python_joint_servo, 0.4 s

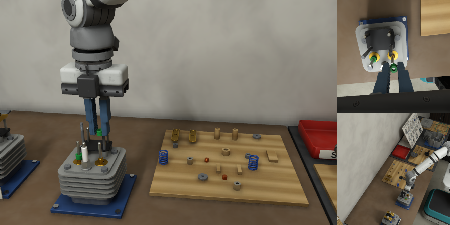R joints -54 36 84 0 60 54, 420 489 167, 0 0 -100, 0 -100 0, 13. Torso joints 534. Base. Camera -137 285 450, 91 12 -40, 13 -99 0
arm.servo_j([-0.937, 0.633, 1.465, -0.004, 1.043, 0.942])
arm.gripper.move(0.013)
torso.move(0.534)
base.move(0.000, 0.000, 0.000)

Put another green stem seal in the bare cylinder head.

arm.servo_j([-0.940, 0.648, 1.470, 0.000, 1.018, 0.941])
arm.gripper.move(0.012)
